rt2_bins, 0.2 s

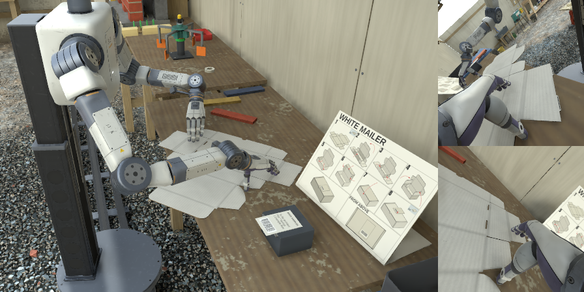R 608 -150 24, 19 13 -97, 80 56 23, 96, tips 11 -13 123, 21 106 124, 4 106 125, -13 107 122, -28 104 102. L 378 181 22, -2 -21 -98, 9 97 -22, 96, tips 16 16 122, 21 -106 124, 4 -106 125, -13 -107 122, -28 -104 102. Base. Camera 386 -1334 883, 6 85 -52, 100 -6 1

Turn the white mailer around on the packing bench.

0 125 135 128 128 128 128 0 128 128 128 128 128 128 128 128 128 128 128 128 128 128 128 129 121 128 128 128 128 1 128 128 128 128 128 128 128 128 128 128 128 128 128 128 128 128 128 128
